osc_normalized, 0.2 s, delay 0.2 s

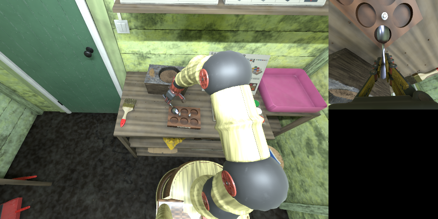R 597 177 891, 19 20 -96, -72 69 0, 10. Base. Head 2 60. Camera 45 195 1718, 50 1 -86, 3 -100 0

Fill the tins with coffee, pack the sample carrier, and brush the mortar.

[0.016, 0.018, -0.022, -0.064, 0.062, -0.005, 1.00, 0.000, 0.000, 0.000, 0.000, 0.000]
